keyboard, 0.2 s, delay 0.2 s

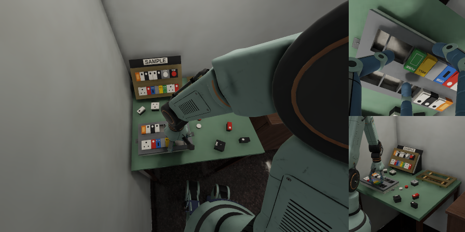R 8 595 219, 0 100 0, -99 0 -11, 70, tips 0 -29 147, 43 25 149, -44 24 149. Base. Camera 666, 0 87 50, 100 0 0

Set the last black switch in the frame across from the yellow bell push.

> d51 r1 w2 e10 x26 middle 2 0 0
